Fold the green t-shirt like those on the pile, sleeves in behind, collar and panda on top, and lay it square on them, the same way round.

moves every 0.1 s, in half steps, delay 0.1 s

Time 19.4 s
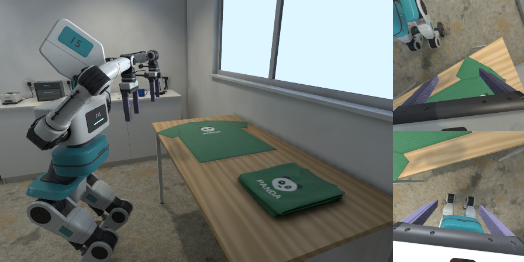C519 R420578522500600500496500400128e411523448 L433573611500600500504500600128e361521627

hold
B503500503
B513500511
B525500521
B537501531
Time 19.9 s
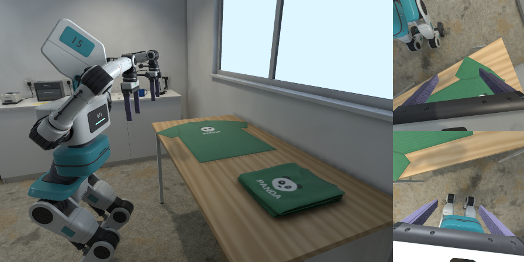C519 R423577523500600500498500400128e414523449 L434573613500600500502500600128e362521627

L501502502 B547502540
R501500502 B555503547
B560503551
B563503553
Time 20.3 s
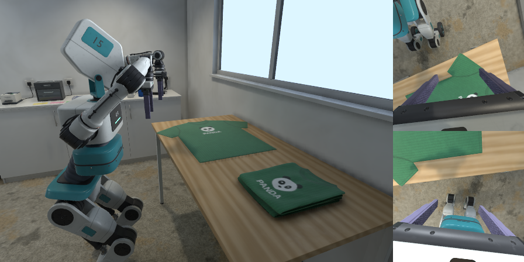C519 R442577534500600500510500401128e441523458 L442573624500600500489500599128e368521629

B563503553
B560503551
B555502547
B547502541
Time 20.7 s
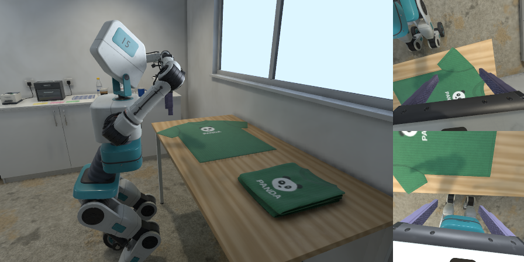C519 R467578552500600500528500404128e483523480 L451573641500600500472500596128e378521633

B538501533
B527501524
B515500513
R499500498 L499498498
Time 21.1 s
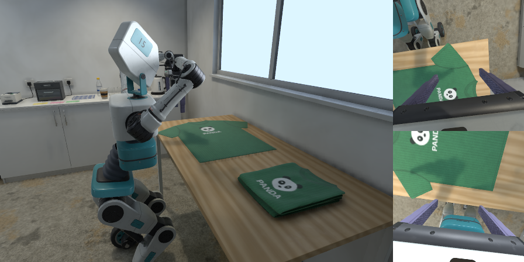C519 R477578562500600500535500406128e497523491 L454573649500600500465500594128e381521635

hold
hold
hold
hold
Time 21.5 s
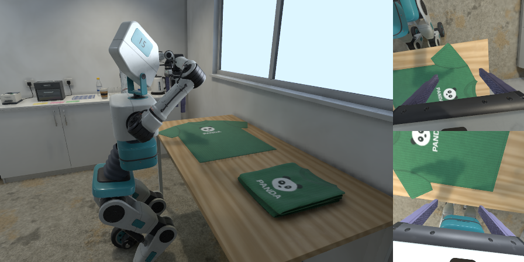C519 R476578561500600500535500406128e497523490 L454573648500600500465500594128e382521635

hold
R517506486500504500494 L506508506500506500494
R537510472500510500486 L512516514500514500486
R552514461500514500500 L518520520500520500500
R558516456500518500486 L519524521500524500476
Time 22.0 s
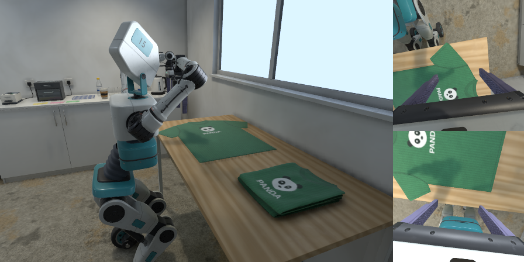C519 R480579558500600500532500405118e499524487 L455575650500600500469500595128e383522636

R565520449500520500500 L521528525500526500500
R572522445498520501490e520516438 L524528526500526500490
R574522444498520501500 L525530527500528500500
R572520445499520498492 L523530528502528499492
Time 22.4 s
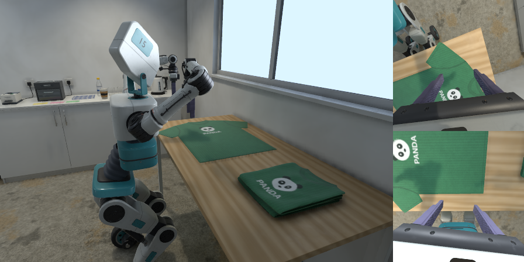C519 R495583548499600500518500402094e505528474 L460580655500600500488500599094e387525640

R569520447499520498500 L522528527502526499500
R562518451499518498494 L520524523500524500494
R552514459500514500500 L516522521500520500500
R541512467500512500500 L514518517502516499500
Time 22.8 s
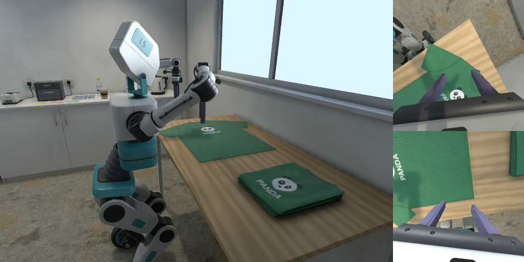C519 R510587536500600500503500400080e508533462 L465587661499600500509500600080e392527644

R524506482 L508510509502510499500
hold
L500500500
hold
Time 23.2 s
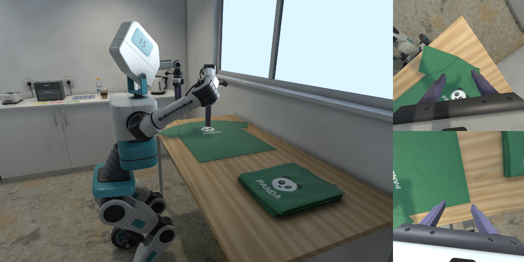C519 R516589532500600501498501400080e509536458 L466589663500600500517500599080e394529645

hold
hold
R503508498500508500500e496496500 L501508502500506500500
R508516498500516500500 L503516505500514500500
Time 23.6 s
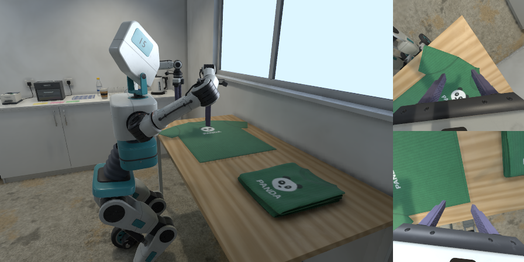C519 R516589532500600500497500400080e509535458 L467589663500600500517500599080e394529645

R510520497500520500500 L506522506500518500500
R510524497500522500497 L507522508500520500497
R510528494500526500500 L508526509500522500500
R513530495500528500500 L508530509499524498500
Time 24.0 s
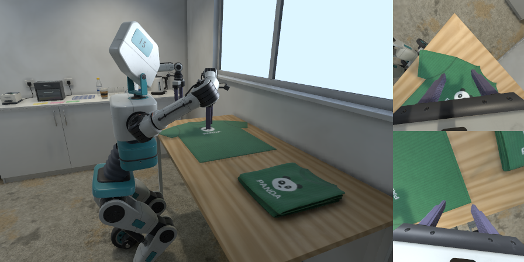C519 R518594531500600500481500402080e509536457 L468594665500600500531500595080e395531646

R513532495500530500500 L508532509499526498500
R513534495500532500496 L508534509500528500500
R514536492500534500500 L509536511500530500497
R517536493500534500500e501504495 L509538511500530500495
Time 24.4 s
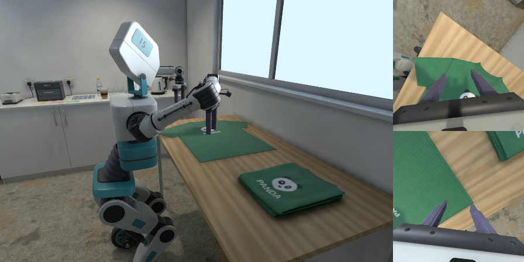C519 R521601530500600500458500409074e510538456 L469601667500600500550500587073e396535649

R517538493500534500500 L510536513500530500500
R515538494500534500497 L510536513502532499500
R515538494500536500500 L509538511502532499500
R517536493500536500500 L509538511500530500497
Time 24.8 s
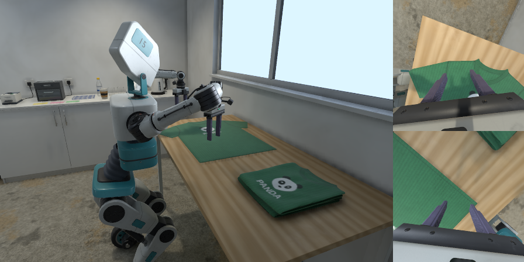C519 R524610528500600500436499423071e511540455 L471609670500600500569500572072e398538651

R515536494500534500500 L509536511500530500500
R515534494500532500497 L510534510500528500500
R513532495501530497500 L509532511500526500500
R513530495502528499500 L508530509499526498500
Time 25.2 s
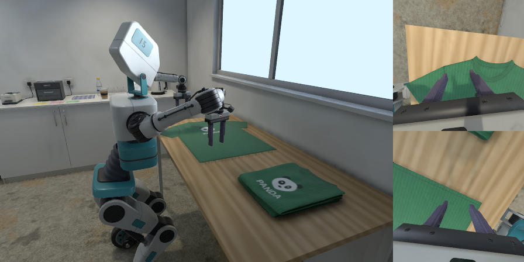C519 R528617527500600500418500442068e512543454 L473617672499600500583501555069e401542653

R510528494500526500500 L507528508501524497500
R510524494500524500500e501500502 L507526508502520499497
R510522497500520500500 L504522507500518500500
R508518498500516500500 L504516507500514500500
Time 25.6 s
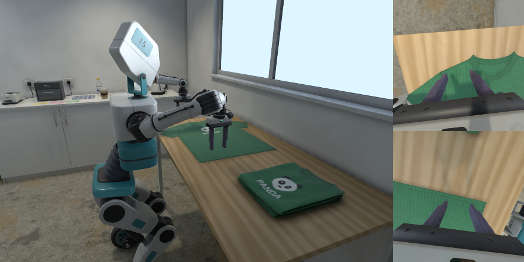C519 R530623526500600500409500459068e512544454 L475623674500600500592500540069e403544654

R503510498500510500500 L503510505500508500500
R502502499
hold
hold
hold
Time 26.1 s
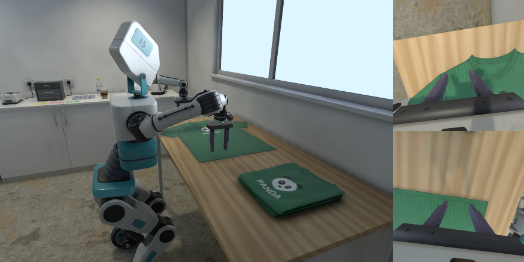C519 R531625526500600500406500465068e513545454 L475625675500600500594500535066e404545655

hold
R500506500 L501506497
R498514501 L500514496
R496520500 L499520494
R496524500 L499524494
R497526499 L500526493
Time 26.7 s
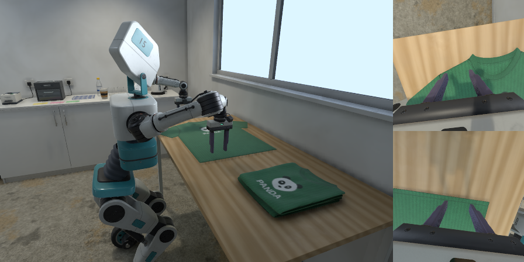C519 R530628526500600500406500465068e514546454 L475628674500600500594500535066e404546655

R498526501 L500526491
R497526502 L499526494
R496524500 L499524494
R497520499 L499520494
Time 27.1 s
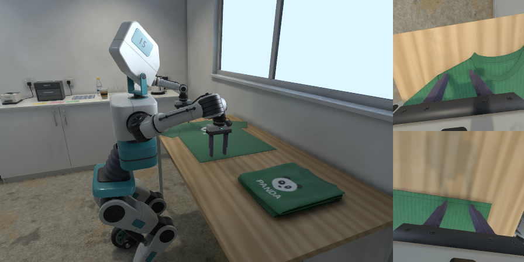C519 R530634526500600500406500465068e514548455 L475633672500600500594500535066e404547656

R498516501 L500516496
hold
R500502500500500500497
hold
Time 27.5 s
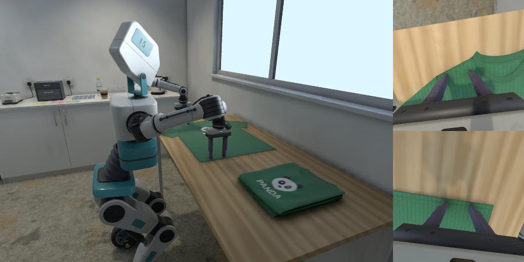C519 R529637526500600500406500465068e515549455 L475637671500600500594500535066e405548656

hold
R500500500500500500496
hold
hold
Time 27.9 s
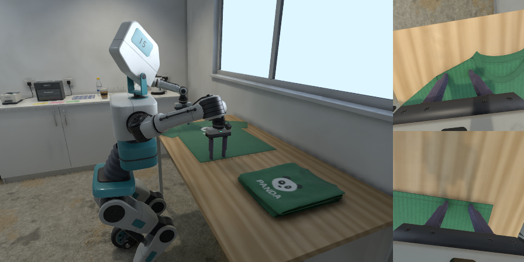C519 R529637526500600500406500465064e515549455 L475637671500600500594500535066e405548656

R500502500 L500502500
R500504500 L500504500
R500506500 L500506500
R500506500500500500503
R500508500 L500506500
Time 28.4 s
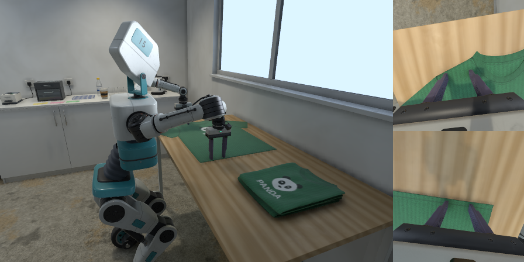C519 R529637526500600500406500465064e515549455 L475637671500600500594500535066e405548656

hold
L500506500
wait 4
R500508500500500500493 L500506500500500500493
hold
R499508498500500500493
L500506500500500500504
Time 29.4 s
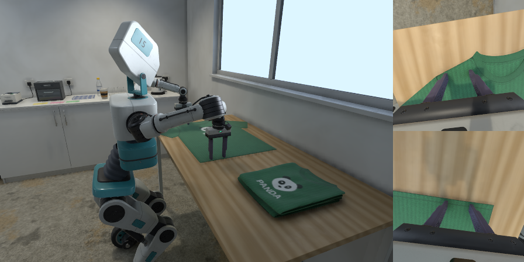C519 R529637526500600500406500465066e515550455 L475637671500600500594500535066e404548656

hold
R500508500
R500508500498500501493 L500506500501500502493
hold
L500506500498500501500
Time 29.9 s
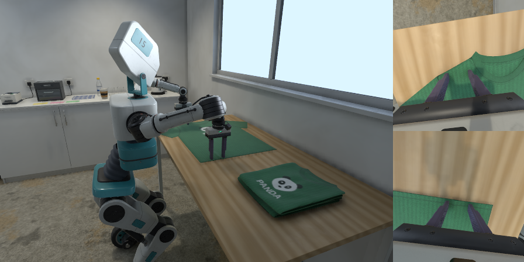C519 R529637526500600500406500465060e515550455 L475637671500600500594500535059e405548656

R500508500500500500504 L500506500498500501504
L500506500500500500500
hold
hold
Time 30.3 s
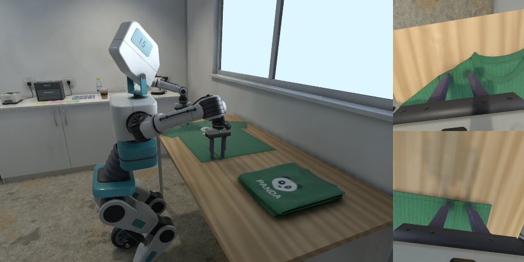C519 R529637526500600500406500465053e515549456 L475637671500600500594500535053e405548656

R500508500501500502494 L497506499498500501494
hold
R500508500500500500494 L498506501501500502493
hold
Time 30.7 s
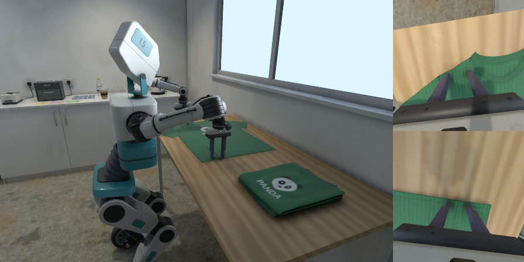C519 R529637526500600500406500465048e515550455 L475637671501600500594500535050e404549656

hold
R499508498500500500493 L498506501500500500494
hold
hold
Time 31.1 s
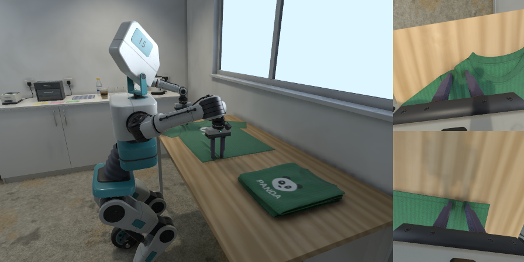C519 R529637526500600500406500465041e515549455 L475637671500600500594499535041e404548656

R502508499498500501494 L498506501499500503494
hold
L500506500500500500500
hold
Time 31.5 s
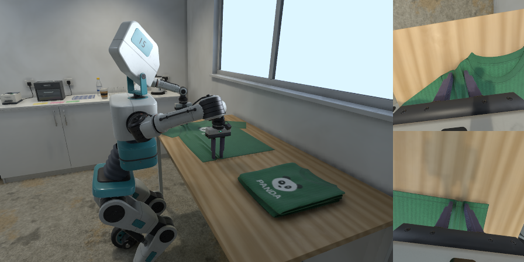C519 R529637526500600500406500465035e515549456 L475637671500600500594500535035e405548656

R499508498500500500494 L498506501500500500494
hold
hold
hold
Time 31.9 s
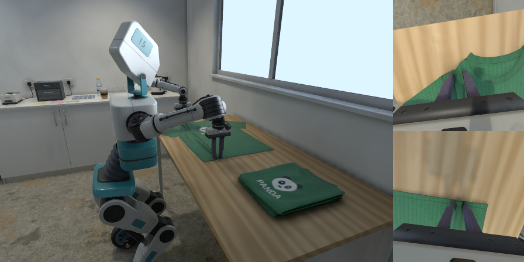C519 R529637526501600500406500465030e515549455 L475637671501600500594499535029e404549656

R499508498500500500494 L498506501501500502493
hold
R502506499
hold
R502508499499500503493 L498506501498500501494
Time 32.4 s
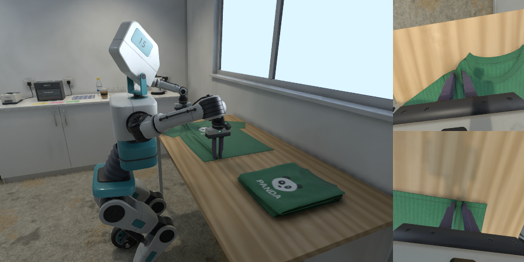C519 R529637526501600500406501465024e515549455 L475637671501600500594499535023e404548656

hold
R499506498500500500500
hold
R500506500500500500494 L497506499501500502494
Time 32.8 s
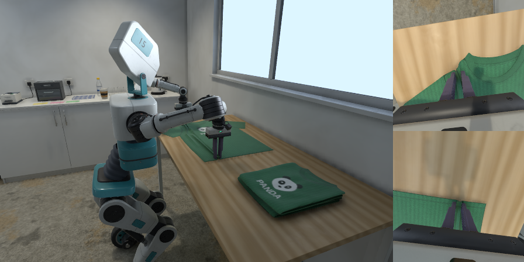C519 R529637526500600500406500465017e515550455 L475637671501600500594500535017e404549656

hold
hold
hold
R502506499498500501496 L500506500500500500496
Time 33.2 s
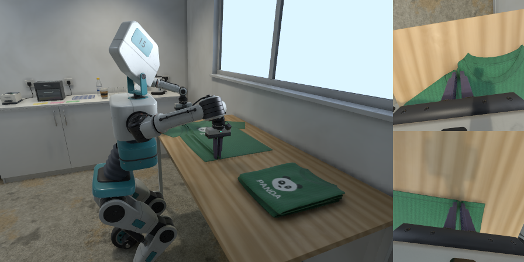C519 R529637526500600500406500465012e515550455 L475637671500600500594500535012e404548656

hold
hold
L498506501
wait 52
R499502498e498492501 L498504501e505492497
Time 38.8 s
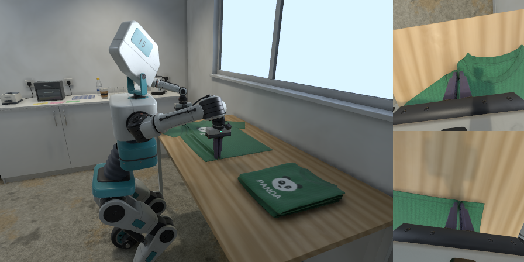C519 R529637526500600500406500465008e515550455 L475637671501600500594499535007e404549656

R499494498e498482501 L498494501e505482497
R500478500e500472500 L498478501e503472501
R503460501e502462499 L500462500e503462501
R502450499e499454498 L500450500e500456500
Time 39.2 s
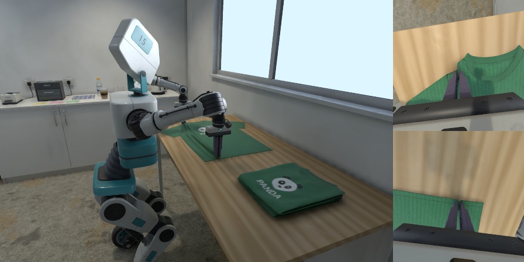C519 R529633526500600500406500465008e515546456 L475634671500600500594500535007e405545656

R500448500e498454497 L500448500e499454498
R500454500e499456498 L500454500e500458500
R500458500e499458498 L500458500e502458499
R500462500e500460500 L500462500e502460499
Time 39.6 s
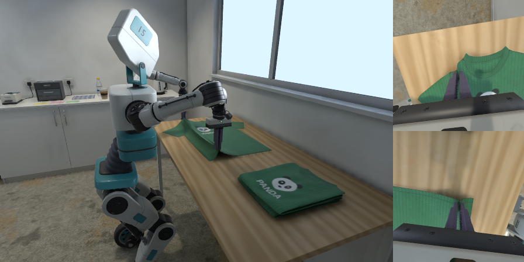C519 R529623526500600500406500465008e515536455 L475623671500600500594500535007e404535656

R500462500e500462500 L500462500e500462500
R500462500e500462500 L500462500e501462502
R500462500e500460500 L500462500e501460502
R500458500e499458498 L498458501e502458499
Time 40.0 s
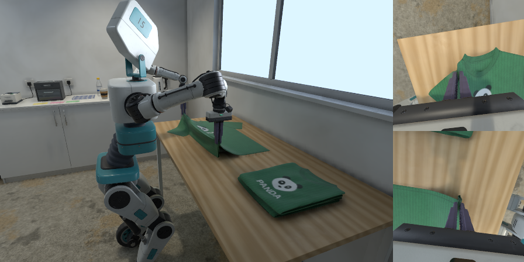C519 R529614526500600500406500465008e515528455 L475614671500600500594500535007e404527656

R499462498e499462498 L498460501e500462500
R500466500e500464500 L500466500e503464501
R500476500e503466501 L500476500e505466501
hold
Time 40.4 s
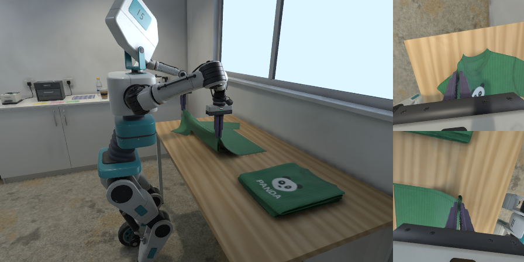C519 R529606526500600500406500465008e515519455 L475606671500600500594500535007e404518656

R500498500
L500500500
hold
hold
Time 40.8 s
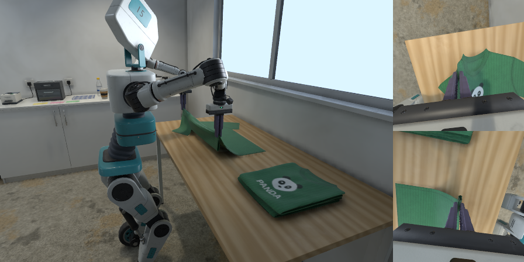C519 R529606526500600500406500465008e515517456 L475606671500600500594500535007e405516656

hold
hold
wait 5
R500490496501500497500 L500490496
R500480491 L500478491501500497500
